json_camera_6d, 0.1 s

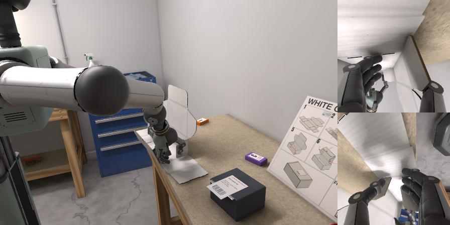R 16 167 924, 26 70 66, -94 35 0, 37, tips 0 -28 145, 23 27 146, 0 26 147, -23 25 147. L -27 100 1149, 53 76 -37, 84 -41 35, 55, tips 0 37 145, 23 -34 145, 0 -36 147, -23 -36 147. Base. Camera 1367, -7 -94 -33
{"right": {"position": [0.016, 0.167, 0.924], "rotation": [0.230, 0.621, -0.749, -0.937, 0.350, 0.002], "gripper": 0.037, "thumb": [0.000, -0.028, 0.145], "index": [0.023, 0.027, 0.146], "middle": [0.000, 0.026, 0.147], "ring": [-0.023, 0.025, 0.147]}, "left": {"position": [-0.027, 0.100, 1.149], "rotation": [-0.111, 0.495, 0.862, 0.843, -0.412, 0.346], "gripper": 0.055, "thumb": [0.000, 0.037, 0.145], "index": [0.023, -0.034, 0.145], "middle": [0.000, -0.036, 0.147], "ring": [-0.023, -0.036, 0.147]}, "base": [0.000, 0.000, 0.000]}

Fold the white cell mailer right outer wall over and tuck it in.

{"right": {"position": [0.014, 0.167, 0.928], "rotation": [0.211, 0.632, -0.745, -0.939, 0.343, 0.025], "gripper": 0.037, "thumb": [0.000, -0.028, 0.145], "index": [0.023, 0.027, 0.146], "middle": [0.000, 0.027, 0.147], "ring": [-0.023, 0.026, 0.147]}, "left": {"position": [-0.033, 0.122, 1.156], "rotation": [-0.113, 0.481, 0.869, 0.846, -0.412, 0.338], "gripper": 0.053, "thumb": [0.000, 0.035, 0.145], "index": [0.023, -0.068, 0.145], "middle": [0.000, -0.036, 0.147], "ring": [-0.023, -0.035, 0.147]}, "base": [0.000, 0.000, 0.000]}
